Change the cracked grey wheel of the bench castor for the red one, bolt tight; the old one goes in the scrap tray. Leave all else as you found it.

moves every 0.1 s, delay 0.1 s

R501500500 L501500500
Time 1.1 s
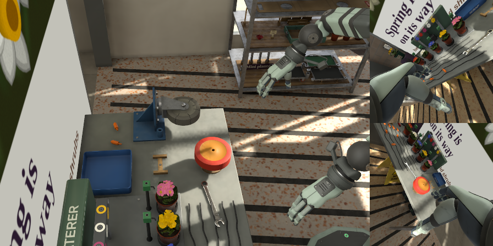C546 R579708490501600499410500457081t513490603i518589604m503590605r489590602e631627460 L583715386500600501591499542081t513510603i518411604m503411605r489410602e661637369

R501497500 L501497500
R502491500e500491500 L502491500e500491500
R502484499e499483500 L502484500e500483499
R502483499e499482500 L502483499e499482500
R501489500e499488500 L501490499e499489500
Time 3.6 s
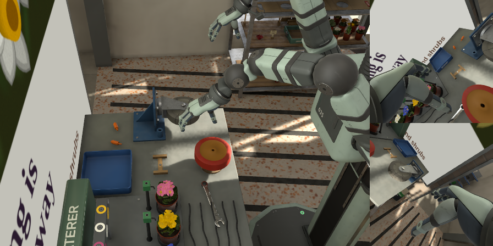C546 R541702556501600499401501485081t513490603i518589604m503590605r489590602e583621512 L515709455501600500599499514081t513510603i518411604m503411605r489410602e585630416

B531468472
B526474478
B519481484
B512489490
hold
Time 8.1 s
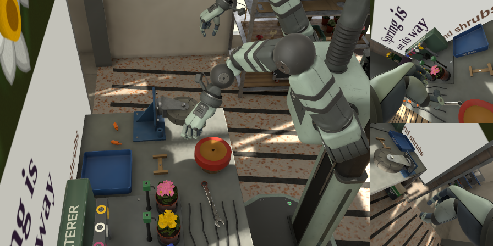C546 R527708571501600500403501478011t513521604i514552604m505537562r492534555e565623532 L512715447500600501565500576017t514482591i514442592m505463563r492466556e565627430

R496505492500496500500t500505499i499500500m501500500 L514506470500480500500t500498500e501498495
R496505492500496501500t499494502i498511503m500500501r500500501 L513508471500480500500t499499499i500503499m500500499r500500499e501499498
R496505492500496501500t500496501 L513510475500481500500t500494498i501507497m500500497r500500498
R496505492500496500500 L512512478500481499500t500498500i500499500m501500500r500499500
R495505492500495500500 L509511484500481500500m500500501r500500501e495505505
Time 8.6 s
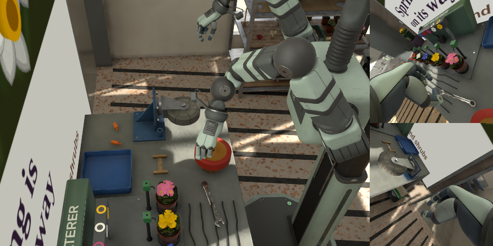C546 R525711567500600499404500471008t513524604i513554605m506537562r492534555e563625531 L518719433500600501537500593013t514480590i515445590m505463561r492466555e564627426

R495505491500495500500 L505509490500480500500t500501501r500500501e496505511
R496505492500496500500 L505507494500480500500
R496505492500496500500e499500501 L505507495500481500500
R496505491500496500500e502499503 L504508495500481500500
R496505492500496500500e502499503 L504509495500481500500e492509506
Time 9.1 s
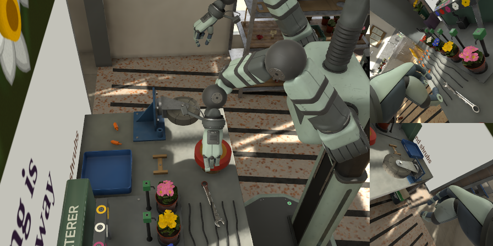C546 R521713563501600500407500463011t513523605i513556605m505537562r492534555e561626531 L521724427500600500497500600014t514479590i514442591m505463562r492466556e560631428

R496505492500496500500 L505509496500481500500e494507507
R496505492500496501500 L505509496500481500500e492508503
R495505492500496501500 L504510496500480500500
R495506491500496500500 L504510496500480500500
R495505492500496500500 L504510496500481500500
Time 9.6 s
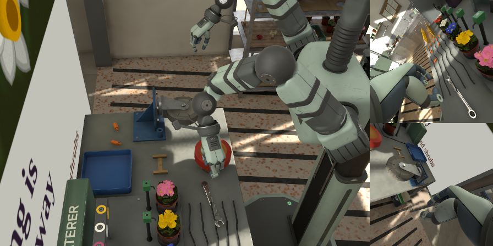C546 R518716558500600499410500456011t513523605i513556605m505537562r492534555e561626531 L523729425500600500462500592014t514479590i514442591m505463562r492466556e555635430

R496505492500495500500 L504511497500481500500e491510496
R497505492500495500500 L504511497500481500500e492509497
R496505492500496500500 L505511497500481500500e492509494
R495505492500496500500 L504510497500480501500
R495505492501496500500 L504511497500480501500
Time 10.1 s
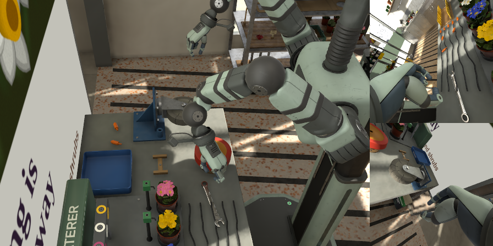C546 R516719554501600499414500449011t513523605i513556605m505537562r492534555e558628531 L525734424500600500432500573014t514479590i514442591m505463562r492466556e550641427

R496505491501496501500 L504511497500481500500
R496505491500496501500 L504511497500481500500
R496505492500496500500 L504511498500480500500
R496506493500496500500 L504511498501480500500
R496506493500496500500 L503511498501481500500
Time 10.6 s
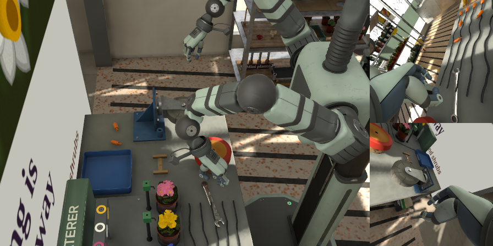C546 R513722550500600500418500442011t513523605i513556605m505537562r492534555e556630529 L526740423500600500410500543014t514479590i514442591m505463562r492466556e545647418

R497507493500495500500 L503512498500481500500
R497507494500495500500 L504516498500481500500
R497508495500496500500 L504520498500481501500
R498509495500496500500 L503525498500480501500
R498509495500496500500 L503528499500480500500
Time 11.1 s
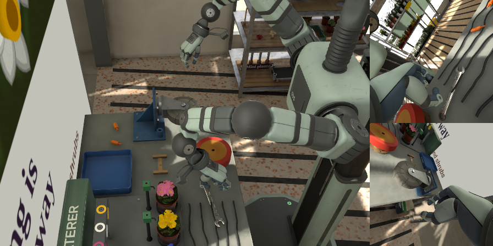C546 R510726547501600500423500436011t513523605i513556605m505537562r492534555e553633530 L528749422500600500400500509014t514479590i514442591m505463562r492466556e542656406

R498509495500496501500 L503529500500481500500
R498509496500496501500 L502528500500482500500
R499508497500497500500 L502523500501484501500
R500506498500497500500 L501517500501489501500
L501509499500494500500
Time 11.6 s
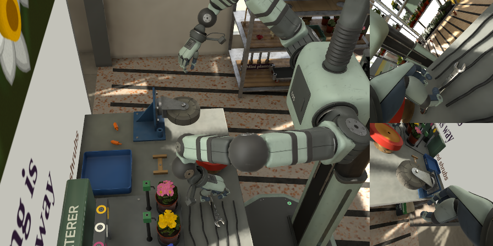C546 R509731545500600500428500431011t513523605i513556605m505537562r492534555e550636531 L528762422500600500403500476014t514479590i514442591m505463562r492466556e541669393

L501503500
R501500500
hold
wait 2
R502500500 L502500500
hold
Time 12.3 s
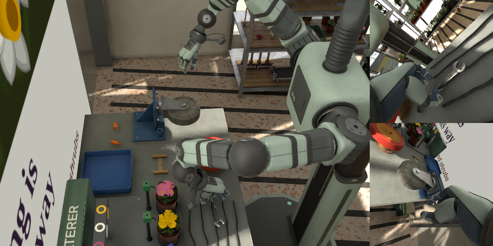C546 R509731545500600500429500430011t513523605i513556605m505537562r492534555e549637531 L528764422500600500404500473014t514479590i514442591m505463562r492466556e541672392

hold
hold
hold
L501502500
L501504499
L500505499
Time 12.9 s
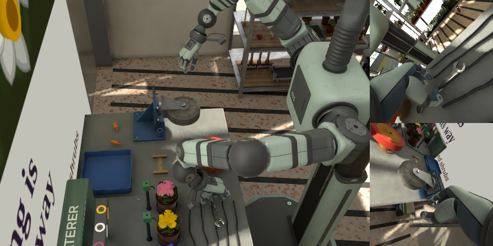C546 R509731545500600500429500430011t513523605i513556605m505537562r492534555e549637531 L529764422500600500404500473014t514479590i514442591m505463562r492466556e541672392

L500505500500499501500
L500506500
L500506499500499500500
L500506499
L501505500
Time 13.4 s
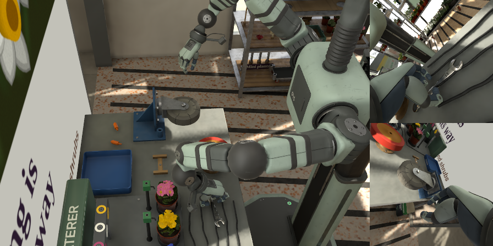C546 R509731545500600500429500430011t513523605i513556605m505537562r492534555e549637531 L528767421500600500404500472014t514479590i514442591m505463562r492466556e540674392

L501505500
L501506500
L501506500
L501506500
L501506500
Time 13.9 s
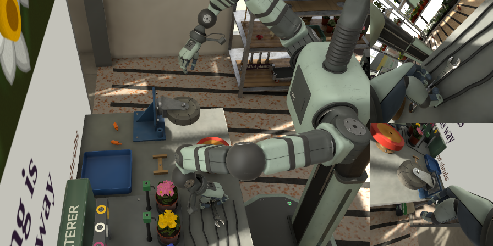C546 R509731545500600500429500430011t513523605i513556605m505537562r492534555e549637531 L528770421500600500404500472014t514479590i514442591m505463562r492466556e540676392

L501500500
hold
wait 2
Li500501501
hold
hold
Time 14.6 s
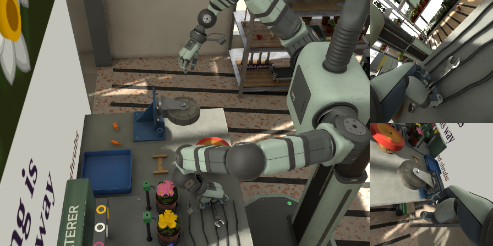C546 R509731545500600500429500430011t513523605i513556605m505537562r492534555e549637531 L528770422500600500404500472014t514479590i514442592m505463562r492466556e540676392

Lt500496500i500504500
Lt501495500i501505500
Li501505500
Li500505500
Li500505500
Lt500498500i500505500
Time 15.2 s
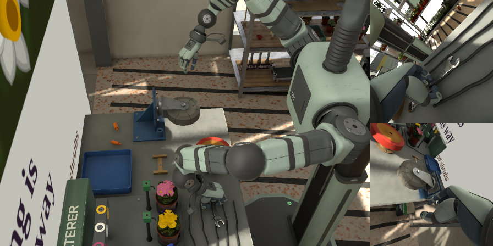C546 R509731545500600500429500430011t513523605i513556605m505537562r492534555e549637531 L528770422500600500404500472006t515474590i515448592m505463562r492466556e540676392

Lt500498500i501505500
Lt500500499i500501499
Lt500498498i501503498m500500499r500500498
Lt501495497i501505497m500500497
L501501500r500500497
L501501500t501494499i501506498m500500497
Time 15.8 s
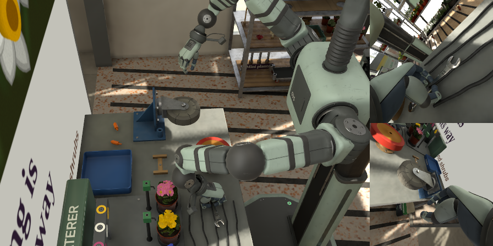C546 R509731545500600500429500430011t513523605i513556605m505537562r492534555e549637531 L528770422500600500404500472003t515473590i516452591m505463561r492466554e540676392

Lt500497500i500503499m500500497r500500498
Lr500500498
L501502500m500500498
hold
Lr500499499
hold
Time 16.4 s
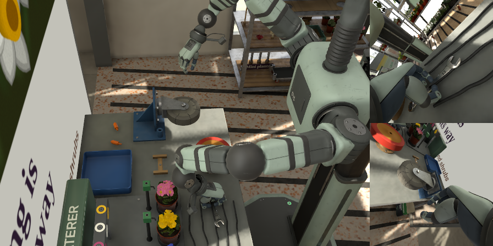C546 R509731545500600500429500430011t513523605i513556605m505537562r492534555e549637531 L528770422500600500404500472003t515473590i515452591m505463556r492466550e540676392

L501500500
L501497500
L501494500
L501491500t501495498i501505498
L501489500t501494498
L501491500t501493497i501505498m500500499r500499499
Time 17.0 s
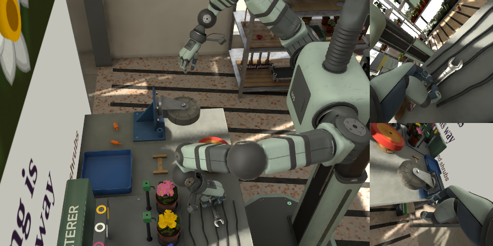C546 R509731545500600500429500430011t513523605i513556605m505537562r492534555e549637531 L528768422500600500404500472003t515473591i516453591m505463556r492465550e540675392

Lt501492497i501506498m500499498r500499498
Lt501492496
Lm500499498r500500498
hold
L502500498500503501500
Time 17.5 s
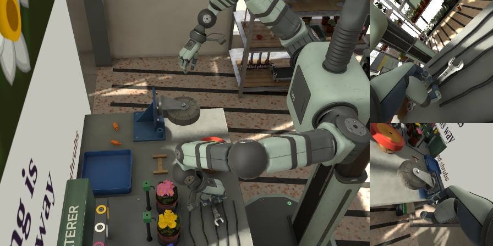C546 R509731545500600500429500430011t513523605i513556605m505537562r492534555e549637531 L528766422500600500404500472003t515473591i516454591m505462554r492464548e541673392

L504500495500507501500
L507499493501511501500
L509499491501515502500
L510500489500518503500
L510500489500518503500
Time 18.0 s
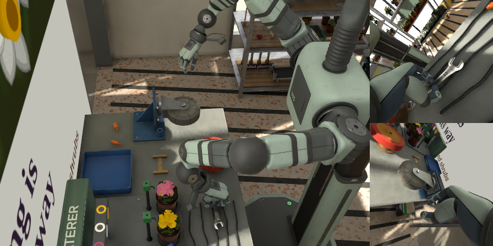C546 R509731545500600500429500430011t513523605i513556605m505537562r492534555e549637531 L531766418498600501401498490003t515473591i516454591m505462553r492464547e541671392

L510500490500518502500
L510500490501518502500
L510500489501518502500
L510499489500518502500
L510499489500518503500
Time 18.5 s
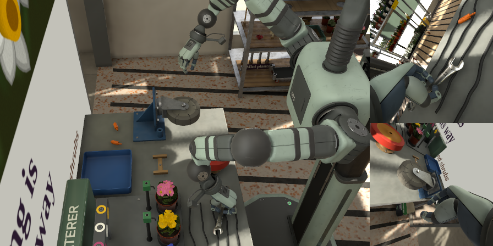C546 R509731545500600500429500430011t513523605i513556605m505537562r492534555e549637531 L535766413494600504403493523003t515473591i516454591m505462553r492464547e542665394

L510500489500517503500
L511500489501517502500
L510500490501518502500
L510500489500518502500
L510500489500518503500
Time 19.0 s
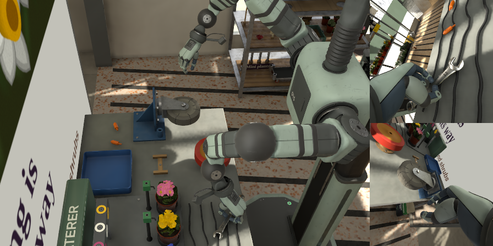C546 R509731545500600500429500430011t513523605i513556605m505537562r492534555e549637531 L540766407491599507416488554003t515473591i516454591m505462553r492464547e543661394

L510499490501518503500
L510500490501518502500
L509500489500517502500
L510500489500517502500t501491495i500504499r500499500
L510500489501518502500
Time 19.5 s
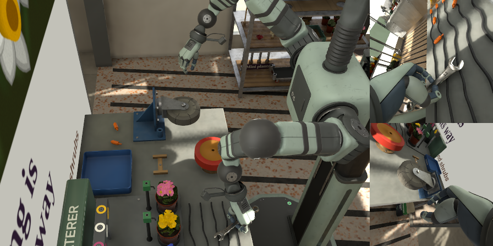C546 R509731545500600500429500430011t513523605i513556605m505537562r492534555e549637531 L545766401490599512439484578003t515473591i516454591m505462553r492464547e545657393

L510500489501518503500
L510500489500518503500
L510500489500518503500
L508500491500515502500e504501490
L507500493500512501500e503502491
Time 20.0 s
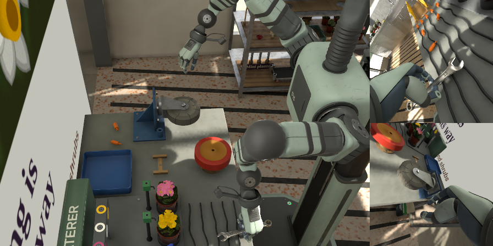C546 R509731545500600500429500430011t513523605i513556605m505537562r492534555e549637531 L550766396489598516469481593003t515473591i515453592m505462553r492463547e547655390

L505500495500507501500e502500495
hold
hold
L500500501500500500500
L500501500
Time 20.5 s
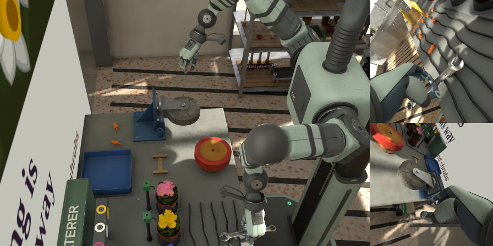C546 R509731545500600500429500430011t513523605i513556605m505537562r492534555e549637531 L551766394490598517477481595003t515473591i515453592m505462553r492463547e548656388

L501502500
L501504500
L501505500
L501505500
L501505500
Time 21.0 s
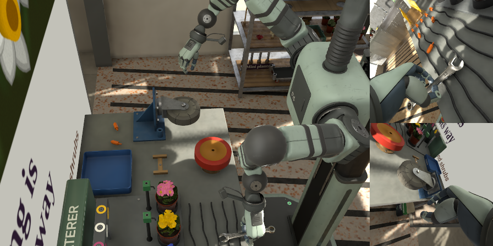C546 R509731545500600500429500430011t513523605i513556605m505537562r492534555e549637531 L551767394490598517477481595003t515473591i515453592m505462553r492463547e547657388

L501506500
L501506500
L501506500
L501505500
L501505500
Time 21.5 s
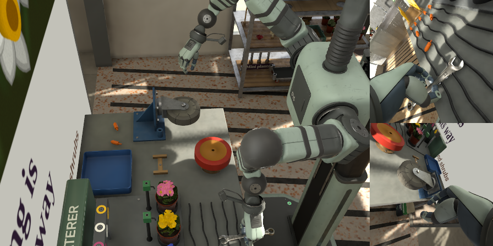C546 R509731545500600500429500430011t513523605i513556605m505537562r492534555e549637531 L551770394490598517477481595003t515473591i516454591m505462553r492463547e546660389

L501500500
hold
L501500500
hold
hold
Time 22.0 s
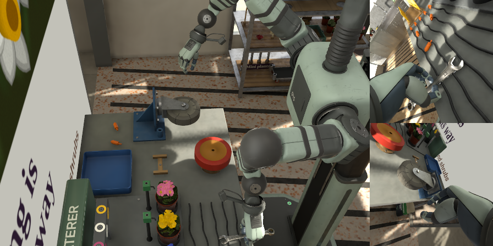C546 R509731545500600500429500430011t513523605i513556605m505537562r492534555e549637531 L551770394490598517477481595003t515473591i515453592m505462553r492463547e546660389

hold
Lt501495497i500502499
Lt501500500i500501500
Lt500501500i500499500
hold
Lt500501500i500498500
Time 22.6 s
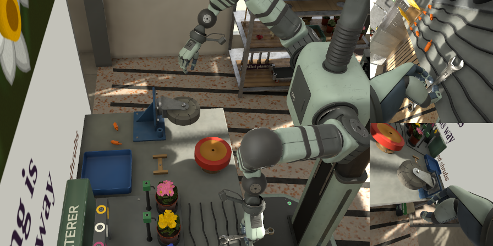C546 R509731545500600500429500430011t513523605i513556605m505537562r492534555e549637531 L551770394490598517477481595004t515474592i515453592m505462553r492463547e546660389

Lt500501500
Lt499505500i499494500
Lt499507500i498489500m500501504r500501504
Lt499504500i498488500m500502506r500502505
Lt500501499i499490500m500501506r500502506
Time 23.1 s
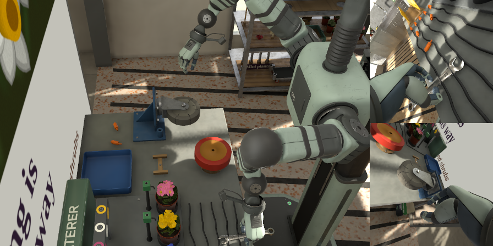C546 R509731545500600500429500430011t513523605i513556605m505537562r492534555e549637531 L551770394490598517477481595011t514479592i515447591m505462554r492464548e546660389

Lt500499499i499493500m500500505r500501504
Lr500501503
L501498500i499497501m500500502
L501492500i499499501
L501487500i500502501m500500501
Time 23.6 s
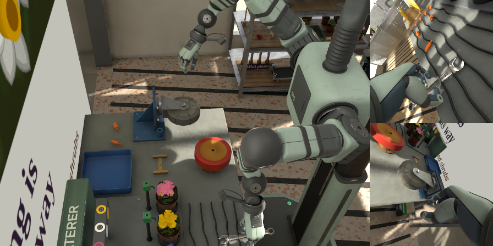C546 R509731545500600500429500430011t513523605i513556605m505537562r492534555e549637531 L551770394490598517477481595016t514479591i514438591m505463562r492466555e546660389

L501486500i500504500
L501489500i501504500
hold
hold
hold
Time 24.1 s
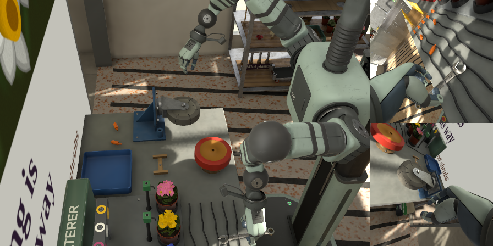C546 R509731545500600500429500430011t513523605i513556605m505537562r492534555e549637531 L551764394490598517477481595015t514479591i514442591m505463562r492466555e549654388

hold
L501500500
Lt500502503i499497504m500500503
Lt500510511i500487512m499496519
Lt500522513i501476513m499477536
Lt500526509i505476507m500456537
Lt499520502i504485501m501454522
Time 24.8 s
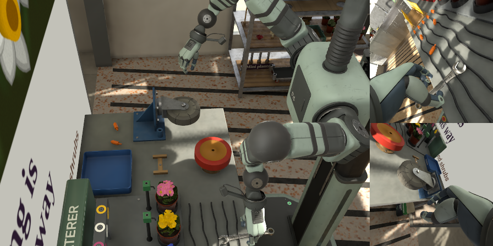C546 R509731545500600500429500430011t513523605i513556605m505537562r492534555e549637531 L551764394490598517477481595035t514490601i514427604m504459584r492466555e549654388

Li504493499m501471505
Lt499505499m501485500
hold
hold
hold
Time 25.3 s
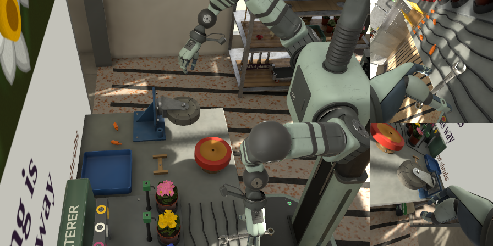C546 R509731545500600500429500430011t513523605i513556605m505537562r492534555e549637531 L551764394490598517477481595081t513511603i520411604m505411606r492466555e549654388

Le499495507
Le497488520
Le496484530
Le496484535
Le497487536
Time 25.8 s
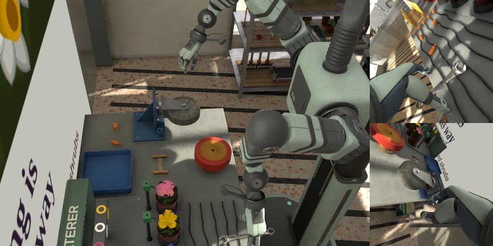C546 R509731545500600500429500430011t513523605i513556605m505537562r492534555e549637531 L551764394490598517477481595081t513511603i520411604m506410606r492466555e548650395

Le498489537
Le498492538
L500500500e499495539
L501499499502500501500t500493502i500503501m500503500e501496528
L504499497506501501500t500489501i500506501m500506499e504495500
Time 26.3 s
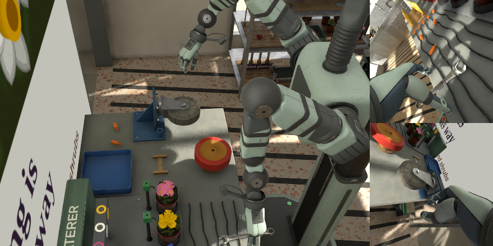C546 R509731545500600500429500430011t513523605i513556605m505537562r492534555e549637531 L551764394490598517477481595081t513511603i520411604m506410606r492466555e547645416

L509500495510501501500t500487501i500509501m500509500e507492471
L512500492514501502500t500488500i500510500m500510500e515490446
L513500491517501503500t499490500i500510500m500511500e527491425
L514500491518501503500t499490500i500510500m500511500e542496413
L515500492517501503500t500489500i500510500m500511500e554502417
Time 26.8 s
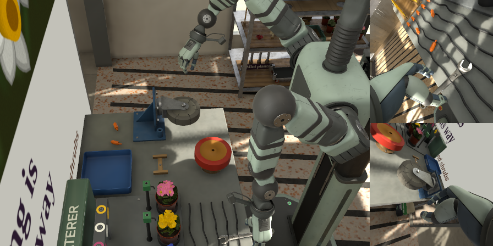C546 R509731545500600500429500430011t513523605i513556605m505537562r492534555e549637531 L555763392487592537479461590058t513494605i520424605m505423605r492466555e554641398

L516500494517502503500t500489500i500511500m500511500e554504436
L515501495518502503500t500490500i500511500m500511500e547505457
L512503493518502503500t500497500i500511500m500511500
L510505493518502503500t500497500i500505500m500505500
L507506493518501503500t500499500m500501500e521511481
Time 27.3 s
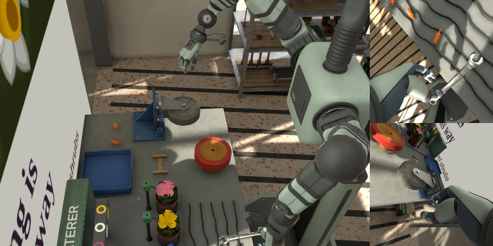C546 R509731545500600500429500430011t513523605i513556605m505537562r492534555e549637531 L562763390483574565485433573027t512480605i520441606m505440605r492466555e580643366

L505506493518501503500t501493499i500503499m500502499e508512488
L504507494518502503500t500498500i500502500m500502500e501515489
L502508494517502503500t500497499m500502499e502520487
L502510493517501503500t500501500m500501500e506524484
L502510492518501503500e511528482
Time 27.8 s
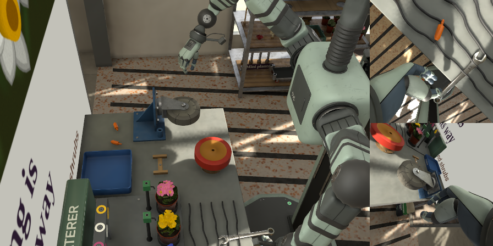C546 R509731545500600500429500430011t513523605i513556605m505537562r492534555e549637531 L564766387482548586491412547019t513476604i520445605m505444605r492466555e586651358

L501510493518502503500
L501509494516501503500
L501507496513501502500
L501505497510501501500
L501503499505500501500
